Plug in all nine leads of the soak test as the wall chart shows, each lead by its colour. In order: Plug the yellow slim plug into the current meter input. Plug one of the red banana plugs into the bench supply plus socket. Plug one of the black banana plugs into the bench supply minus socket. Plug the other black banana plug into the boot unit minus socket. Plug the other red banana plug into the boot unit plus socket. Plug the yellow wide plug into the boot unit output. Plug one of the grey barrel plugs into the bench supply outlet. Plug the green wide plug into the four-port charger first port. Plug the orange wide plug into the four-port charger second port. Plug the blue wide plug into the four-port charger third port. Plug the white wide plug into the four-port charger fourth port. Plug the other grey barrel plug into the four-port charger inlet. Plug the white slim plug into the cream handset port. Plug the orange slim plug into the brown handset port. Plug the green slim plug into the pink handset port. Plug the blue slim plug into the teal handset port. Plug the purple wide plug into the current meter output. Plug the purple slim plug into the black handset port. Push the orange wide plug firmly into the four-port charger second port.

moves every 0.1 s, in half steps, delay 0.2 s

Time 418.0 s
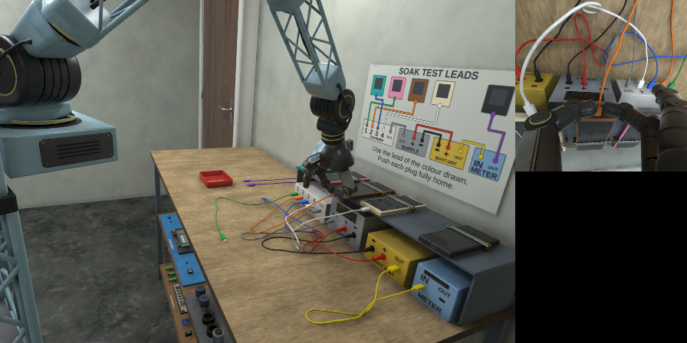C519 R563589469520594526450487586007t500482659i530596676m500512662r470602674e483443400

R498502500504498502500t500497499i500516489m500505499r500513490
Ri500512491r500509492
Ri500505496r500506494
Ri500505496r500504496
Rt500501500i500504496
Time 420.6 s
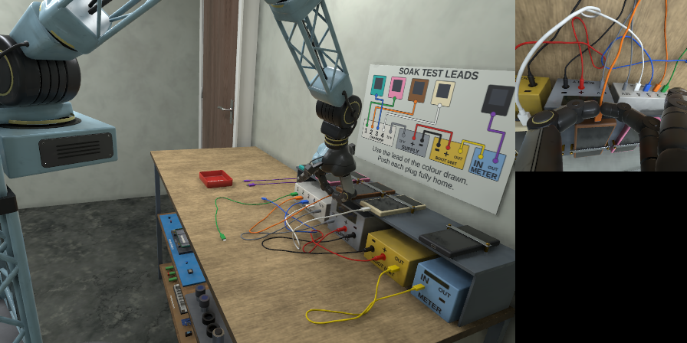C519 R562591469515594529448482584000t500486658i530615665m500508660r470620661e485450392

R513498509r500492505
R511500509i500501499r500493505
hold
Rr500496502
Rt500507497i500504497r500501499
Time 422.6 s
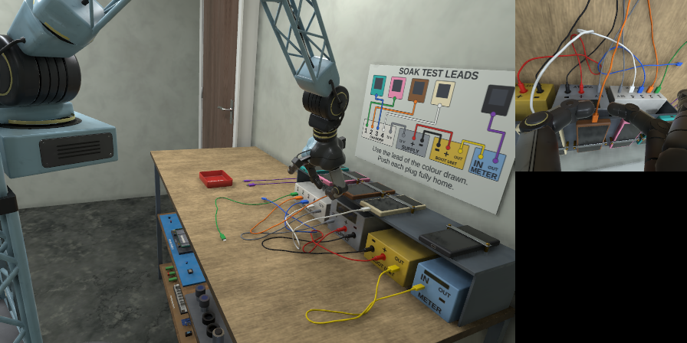C519 R553586465518594528454483587020t500477658i530624657m500520660r470625657e479441392

R445506484498530500500
R457506486496528500500
R459506491496528500500
R460506495496526500500
R464508495496524500500
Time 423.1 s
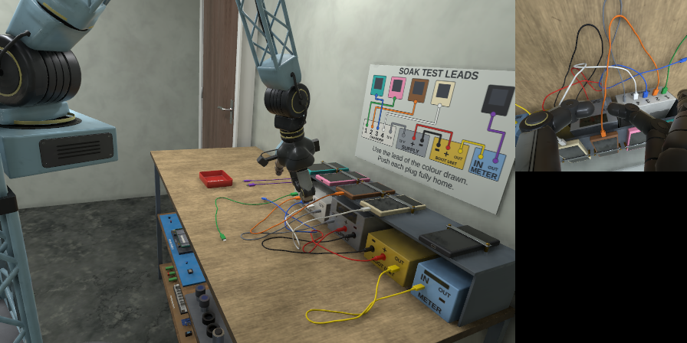C519 R536587460527594520483485597019t500477658i530624657m500520660r470625657e468422416

R468508497496524500500
R470508500498524500500
R468508497498524500500
R468510497496524500500
R468510501496524500500
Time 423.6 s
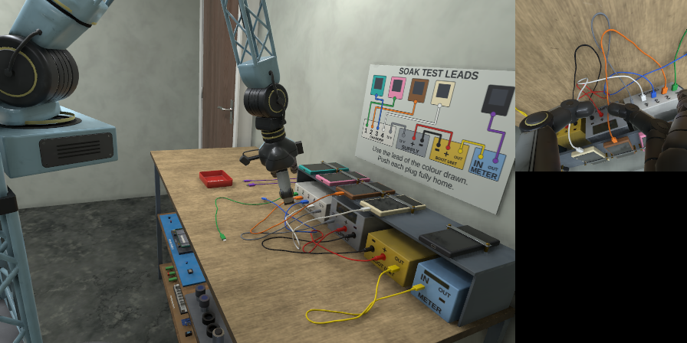C519 R528590459531594513503486599019t500477658i530624657m500520660r470625657e464418434

R469512506496524500500
R470512502496526500500
R470514504496526500500
R465516507496528500500
R463518509496530500500
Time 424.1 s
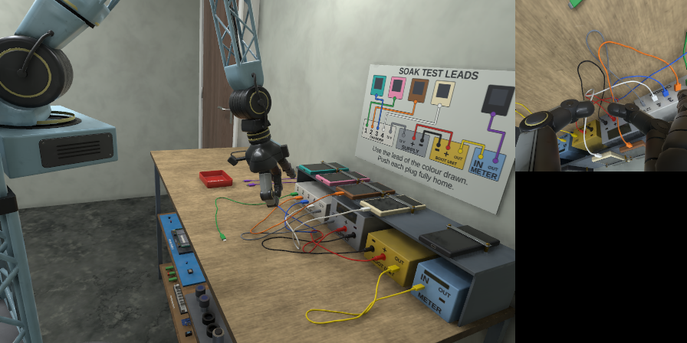C519 R519593459533594503528488595019t500477658i530624657m500520660r470625657e458418458

R463518509494532500500
R461520509494534500500
R457524513496538500500
R451528514496540500500
R443530515494542502500
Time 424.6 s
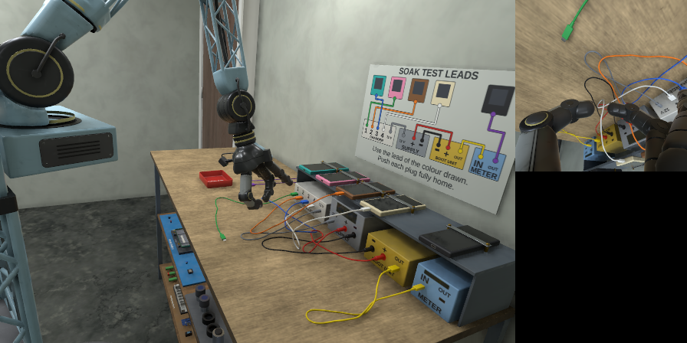C519 R510597461532594491552490585019t500477658i530624657m500520660r470625657e453422476

R431534514494546502500
R425536514496548502500
R423534510496542502500
R429530506496532502500
R442522503498522502500
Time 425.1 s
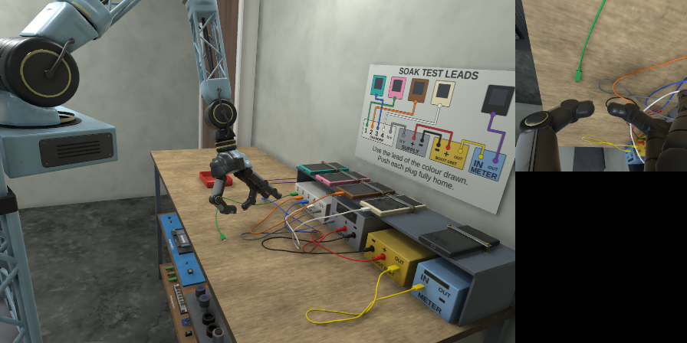C519 R493606464525594477582493557019t500477658i530624657m500520660r470625657e443431500

R462514501498512502500
R480508498500506502500
hold
R498500500
hold
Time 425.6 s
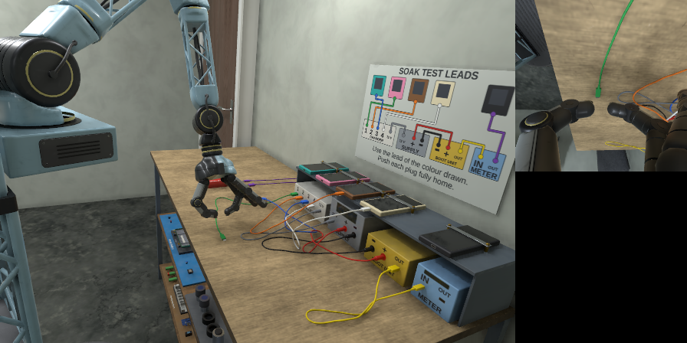C519 R482610464520594472590494544019t500477658i530624657m500520660r470625657e438436509

hold
hold
hold
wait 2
R503516492500496496500
R505534486502490494500
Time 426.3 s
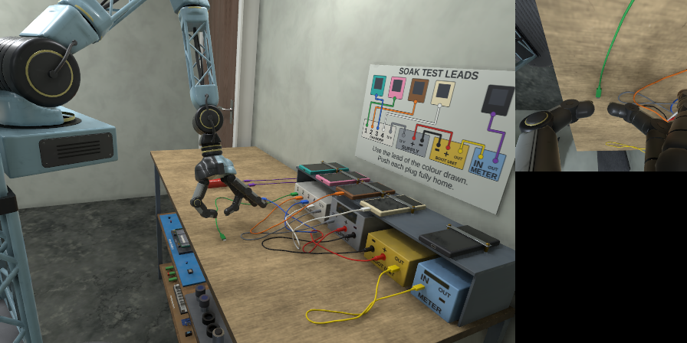C519 R482610464520594472589494544019t500477658i530624657m500520660r470625657e438436509

R507544485503488492500e561532485
R505542486505490492500e559534485
R503538492504494494500e547534492
R500532496e534530499
R500526498e524524500
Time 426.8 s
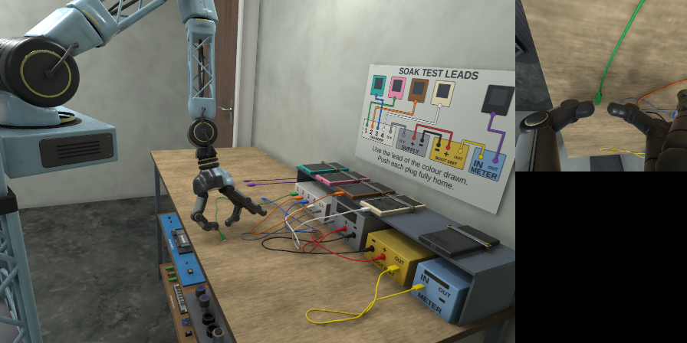C519 R483619461527593476586489551019t500477658i530624657m500520660r470625657e448443508

R500518500e516518501
R500510500500500500500e508510501
Re506504498
Rt500500501
hold
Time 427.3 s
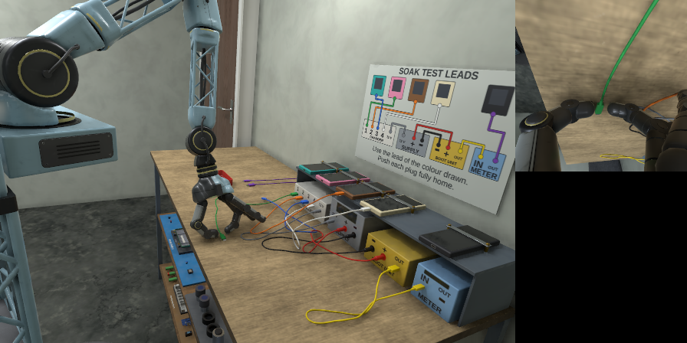C519 R483624461527593476585488551019t500478657i530624657m500520660r470625657e453448508

hold
hold
Rt500499502
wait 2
R502504502t500502501m500496500
R504504504500498500500t500504501m500495500
Rm500495500
Rt500503501m500495500
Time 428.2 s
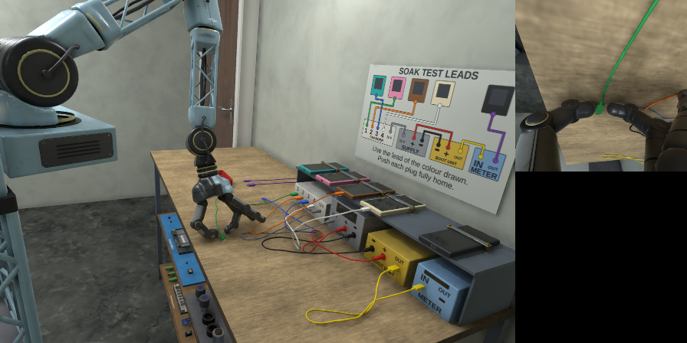C519 R483624461527593476585489552014t500480657i530624657m500517660r470625657e454448508

R502502500500500498500t500503501m500495500
Rt500503501m500495500
Rt500503501m500495500
Rt500499500m500498499
Rt500501498i500497503m500495496r500497502
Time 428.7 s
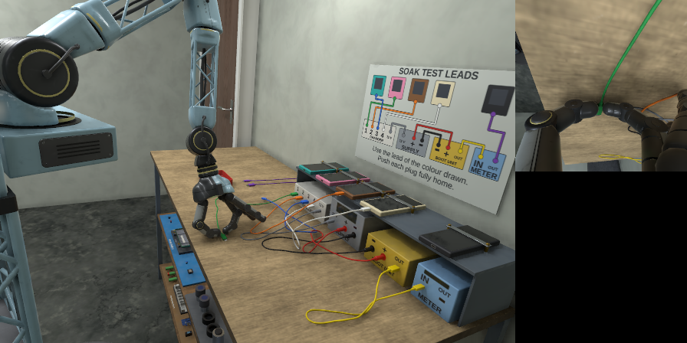C519 R483624461527593477585488552005t500484658i530624657m500512661r470625657e453448508

Rt500503497i500494505m500492495r500493506
Ri500492506m500493496r500493506
Rt500504498i500492506m500492496r500492506
R498498504i500492506r500492506
R493494507i500492505r500492506
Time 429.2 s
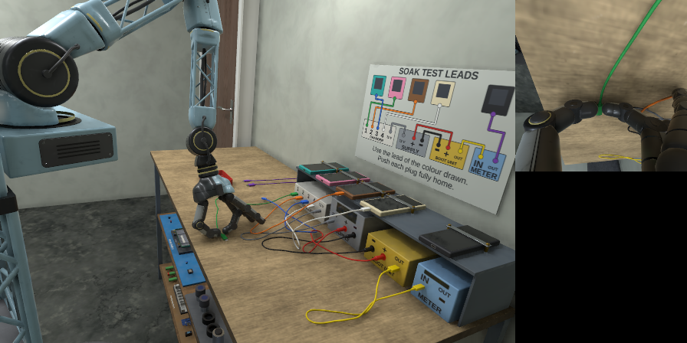C519 R484624461528593477585488552005t500483657i530617662m500511660r470618663e454448508

R491486511t500504499i500492505m500494497r500492505
R491478513t500503499i500492505m500496498r500493505
R493474511t500502499i500495503m500497499r500497501
R495474508i500497502
R498484506i500500501r500503498
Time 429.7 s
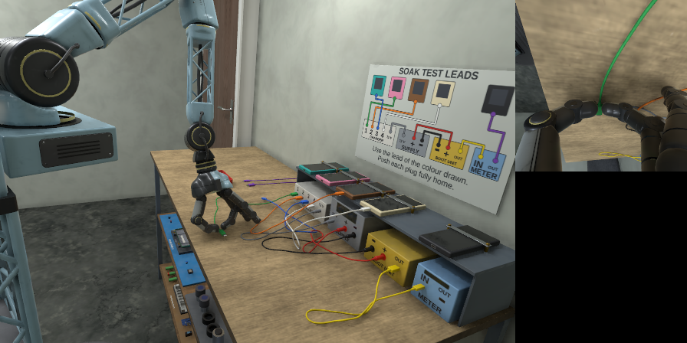C519 R482620464528593477585488552005t500483658i530606670m500511660r470607671e450446509

Ri500502500r500501499
R500500500
hold
R500496498t500504499i500502498m500495498r500501499
R500480500t500505497i500501499m500492496r500498501
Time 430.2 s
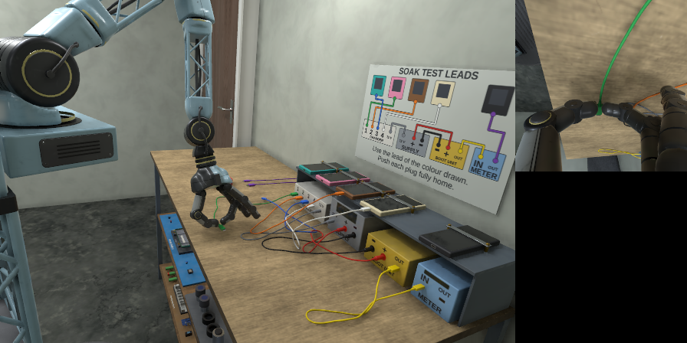C519 R481618465528593477585488552005t500483658i530606671m500511660r470606670e446442509

R502462500t500506497i500497501m500491495r500494503
R508446503500498500500i500493504r500493504
R515438507500492500500i500492504r500493504
R527434512500482500500t500507496i500493504m500490494r500494503
R535432513498470500500i500494503m500491495r500495502
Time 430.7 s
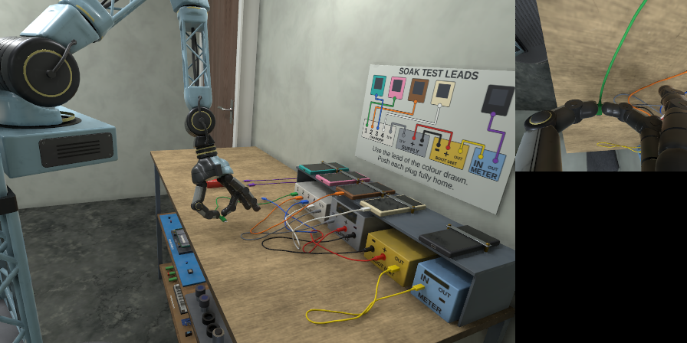C519 R483609465528593477584488553004t500483658i530603673m500511661r470601673e441436507

R545434516498460500500t500508496m500489494
R553438518498452500500t500509495m500487492
R559444517498446500500t500510494m500485491
R557450515498444500500t500511494i500499500m500483490
R551456514500448500500t500512493m500482489
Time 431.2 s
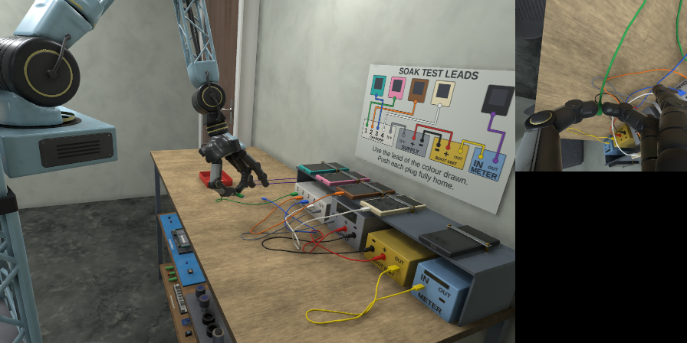C519 R495591470534593488557489581004t500483658i530596676m500511661r470595676e433418491

R547462514500452500500m500481488
R543468514500458500500
R539476511500464500500
R535480511500468500500
R535480511500468500500
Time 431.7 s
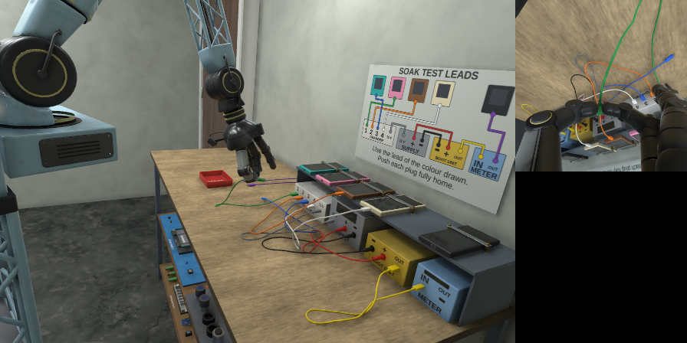C519 R507581474536593502519490598004t500483658i530595676m500511661r470595676e438410471

R531484511502470500500
R531490511502474500500
R531492511502474500500
R533492513500474500500
R535496513500474500500
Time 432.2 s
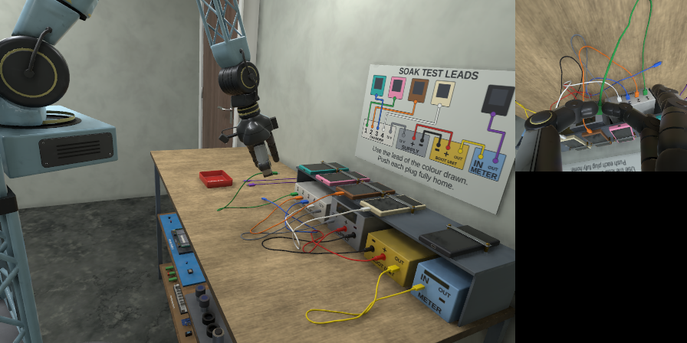C519 R515578477535593510495491599004t500483658i530595676m500511661r470595676e443408458

R541502517500472500500
R543506518502472500500
R547510520502470500500
R554516522502468500500
R562524529500470500500
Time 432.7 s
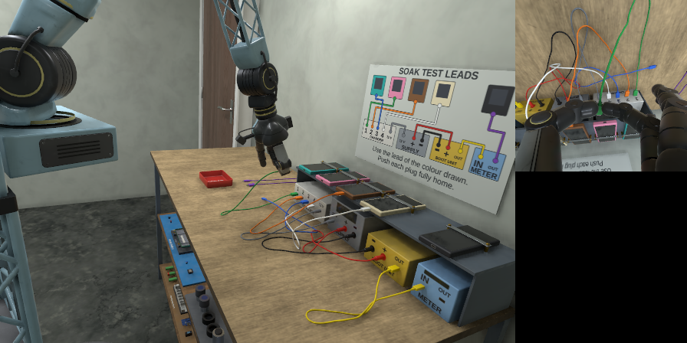C519 R525578481531593518471491595004t500483658i530595676m500511661r470595676e453411443

R562530529502478500500
R556532527502488500500t500513492e555550486
R552532524e546544508
R546530522
R537524515m500482489
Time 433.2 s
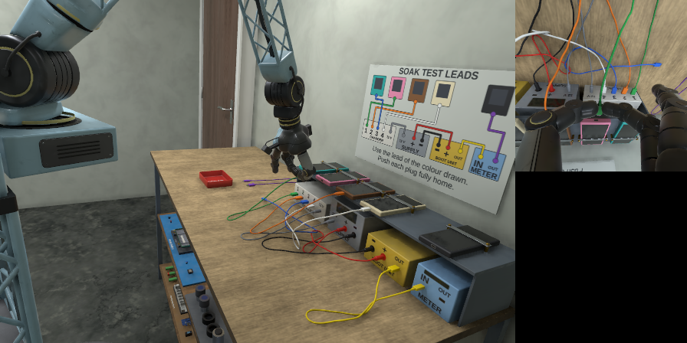C519 R542585489527593524452491587004t500483658i530595676m500511661r470595676e472426431

R525514510t500511492i500499500m500483490r500499501
R513506507t500510493m500485491
Rt500507496i500499501m500491495r500498501
R500500500r500499500
hold
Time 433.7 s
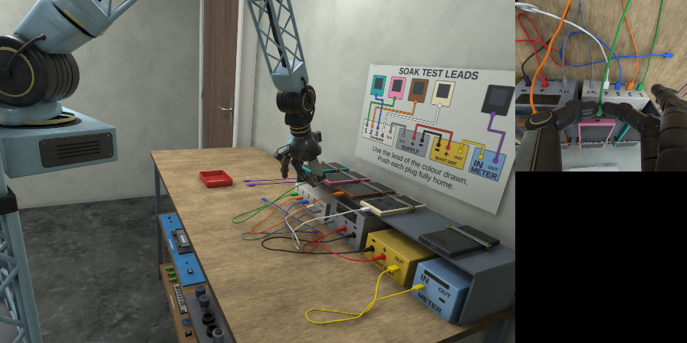C519 R548589492527593524452491588004t500484658i530594676m500511661r470594676e477431432

Rr500501500
Ri500501499
hold
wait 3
R504496500
R508494503
